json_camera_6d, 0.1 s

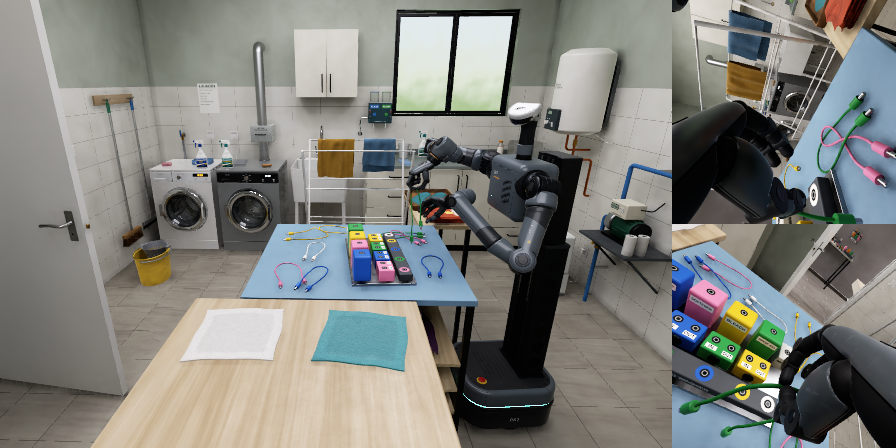R 361 -148 1731, -1 94 33, -100 -4 9, 0, tips 18 46 108, 25 60 108, 6 45 63, -14 43 56. L 419 -32 1808, -64 67 38, 12 57 -81, 36, tips 17 -21 124, 26 -73 125, 6 -73 125, -15 -74 121. Base. Camera 736, 0 -94 -34
{"right": {"position": [0.361, -0.148, 1.731], "rotation": [-0.096, 0.326, -0.941, -0.995, -0.038, 0.089], "gripper": 0.000, "thumb": [0.018, 0.046, 0.108], "index": [0.025, 0.060, 0.108], "middle": [0.006, 0.045, 0.063], "ring": [-0.014, 0.043, 0.056]}, "left": {"position": [0.419, -0.032, 1.808], "rotation": [0.760, 0.477, 0.441, 0.117, 0.568, -0.815], "gripper": 0.036, "thumb": [0.017, -0.021, 0.124], "index": [0.026, -0.073, 0.125], "middle": [0.006, -0.073, 0.125], "ring": [-0.015, -0.074, 0.121]}, "base": [0.000, 0.000, 0.000]}

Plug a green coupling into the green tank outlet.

{"right": {"position": [0.361, -0.149, 1.731], "rotation": [-0.096, 0.325, -0.941, -0.995, -0.038, 0.088], "gripper": 0.000, "thumb": [0.020, 0.060, 0.098], "index": [0.024, 0.047, 0.101], "middle": [0.006, 0.044, 0.064], "ring": [-0.013, 0.043, 0.056]}, "left": {"position": [0.419, -0.032, 1.808], "rotation": [0.761, 0.477, 0.441, 0.116, 0.568, -0.815], "gripper": 0.036, "thumb": [0.017, -0.021, 0.124], "index": [0.026, -0.072, 0.125], "middle": [0.006, -0.074, 0.125], "ring": [-0.015, -0.074, 0.121]}, "base": [0.000, 0.000, 0.000]}
